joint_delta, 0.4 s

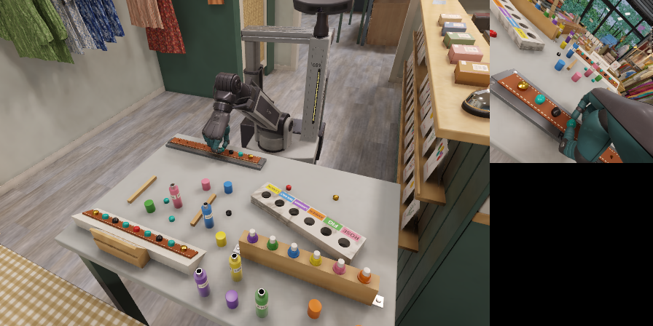R joints 10 133 17 3 -96 -3, 521 -59 18, 0 0 -100, 100 -9 0, 1, tips 18 32 103, 18 63 104, 7 34 78, -8 29 71, -18 31 63. Torso joints 240. Base. Camera 1221 309 581, -73 -29 -62, -34 94 -5

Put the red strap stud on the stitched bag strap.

R500500500500500500505t500497500i499504501m500501505r500501503l500500502 B500500500
